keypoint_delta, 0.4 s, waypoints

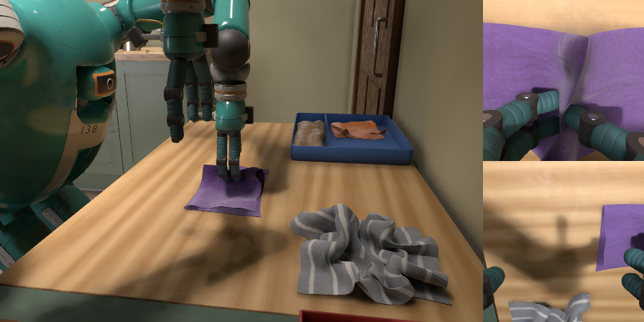R -77 135 582, 1 100 0, 16 0 99, 100, tips 0 -59 146, 12 58 146, -12 58 147. L -21 282 753, 0 100 0, 17 0 99, 0, tips 0 8 143, 12 -9 145, -12 -8 145. Base. Camera 318, 0 32 95, 100 1 0

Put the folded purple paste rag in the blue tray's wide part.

R500500500499500496501500504t500500500i500500500m500500500 L492353517534499483534497483t500475485i500521489m500521489 B500500500
